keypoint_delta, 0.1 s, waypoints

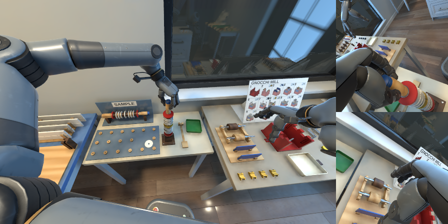R 399 376 269, 0 100 0, 15 0 99, 96, tips 17 -13 122, 29 106 123, 6 107 125, -18 107 121. L 0 382 402, -1 100 0, -89 -1 47, 18, tips 16 -29 123, 25 -64 124, 6 -64 124, -13 -41 58. Head 8 47. Camera 715, 0 73 68, 100 0 0

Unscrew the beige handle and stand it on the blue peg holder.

R501500500500500500499500500 L499500500513501488491500513t504473490i499513496m500514494r500500500 E497501
